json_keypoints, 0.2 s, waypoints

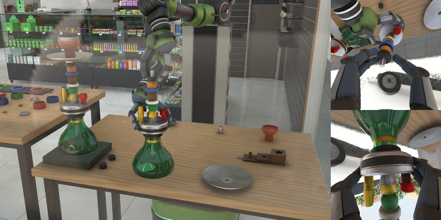R 682 -40 876, 64 45 -62, -57 82 0, 94, tips 0 -54 145, 12 58 146, -12 57 146. L 682 -32 1041, 10 -20 -97, 41 90 -15, 31, tips 0 24 145, 12 -25 146, -12 -25 146. Base. Camera 1701 315 1277, -91 -27 -31, -29 96 0
{"right": {"points": [604.8, -94.1, 949.9, 714.6, -86.8, 875.5, 649.2, 6.6, 875.5], "thumb": [0.0, -53.8, 145.0], "index": [11.5, 57.6, 146.5], "middle": [-11.5, 57.0, 146.2]}, "left": {"points": [670.1, -7.3, 1157.9, 692.5, -8.7, 1037.2, 671.3, -54.9, 1044.7], "thumb": [0.0, 23.7, 145.1], "index": [11.5, -24.6, 146.2], "middle": [-11.5, -24.8, 146.4]}, "base": [0.0, 0.0, 0.000]}

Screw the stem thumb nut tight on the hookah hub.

{"right": {"points": [603.9, -93.3, 950.2, 709.8, -79.8, 876.2, 652.9, 1.3, 875.9], "thumb": [0.0, -18.1, 141.8], "index": [11.5, 26.4, 145.7], "middle": [-11.5, 27.7, 144.8]}, "left": {"points": [659.8, -17.3, 1157.9, 679.8, -7.2, 1037.3, 684.9, -57.4, 1044.7], "thumb": [0.0, 23.3, 144.5], "index": [11.5, -24.7, 146.2], "middle": [-11.5, -23.6, 147.0]}, "base": [-0.1, 0.0, 0.000]}
